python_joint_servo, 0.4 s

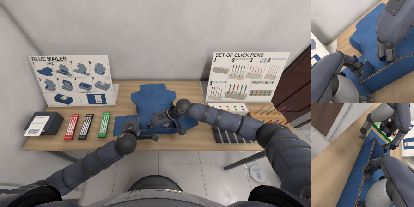R joints 45 32 -77 96 72 -49 -40, 422 -19 18, 6 1 -100, -4 100 1, 51, tips 15 14 124, 23 80 126, 6 80 125, -10 40 66, -22 39 60. L joints 7 28 -55 124 -17 -85 64, 392 96 48, 11 1 -99, -99 -10 -11, 46, tips 15 -17 124, 24 -77 125, 6 -78 125, -10 -40 66, -21 -39 60. Torso joints 769. Base. Head 0 54. Camera 118 -1 671, 59 0 -81, 0 -100 0
right.servo_j([0.779, 0.567, -1.336, 1.680, 1.260, -0.858, -0.706])
right.gripper.move(0.051)
right.move_thumb(0.015, 0.014, 0.124)
right.move_index(0.023, 0.080, 0.126)
right.move_middle(0.006, 0.080, 0.125)
right.move_ring(-0.010, 0.040, 0.066)
right.move_little(-0.022, 0.039, 0.060)
left.servo_j([0.127, 0.492, -0.953, 2.164, -0.290, -1.490, 1.124])
left.gripper.move(0.046)
left.move_thumb(0.015, -0.017, 0.124)
left.move_index(0.024, -0.077, 0.125)
left.move_middle(0.006, -0.078, 0.125)
left.move_ring(-0.010, -0.040, 0.066)
left.move_little(-0.021, -0.039, 0.060)
torso.move(0.769)
base.move(0.000, 0.000, 0.000)
head.move(-0.002, 0.948)

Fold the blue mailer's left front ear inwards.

right.servo_j([0.764, 0.554, -1.348, 1.642, 1.251, -0.842, -0.723])
right.gripper.move(0.053)
right.move_thumb(0.016, 0.017, 0.125)
right.move_index(0.024, 0.091, 0.126)
right.move_middle(0.006, 0.081, 0.125)
left.servo_j([0.182, 0.420, -0.958, 2.120, -0.214, -1.550, 1.093])
left.gripper.move(0.033)
left.move_thumb(0.015, -0.026, 0.124)
left.move_index(0.024, -0.075, 0.125)
left.move_middle(0.006, -0.069, 0.125)
left.move_ring(-0.010, -0.040, 0.067)
left.move_little(-0.022, -0.040, 0.059)
torso.move(0.768)
